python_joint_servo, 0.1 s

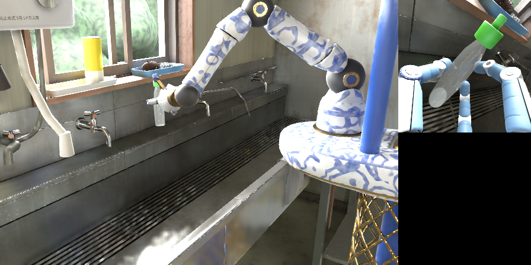R joints -32 49 6 97 77 -67 52, 662 164 400, 83 -49 -28, -50 -87 4, 38, tips 0 -32 147, 19 13 145, -23 14 145. Torso joints 588. Camera -205 1181 716, 54 -78 -31, -82 -57 0
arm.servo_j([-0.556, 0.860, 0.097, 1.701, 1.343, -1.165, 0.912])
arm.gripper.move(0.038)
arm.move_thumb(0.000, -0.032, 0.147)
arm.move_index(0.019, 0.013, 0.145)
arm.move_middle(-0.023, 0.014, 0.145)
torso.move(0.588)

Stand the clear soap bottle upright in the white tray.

arm.servo_j([-0.572, 0.779, 0.094, 1.744, 1.227, -1.108, 0.896])
arm.gripper.move(0.023)
arm.move_thumb(0.000, -0.014, 0.141)
arm.move_index(0.018, 0.002, 0.143)
arm.move_middle(-0.018, 0.001, 0.142)
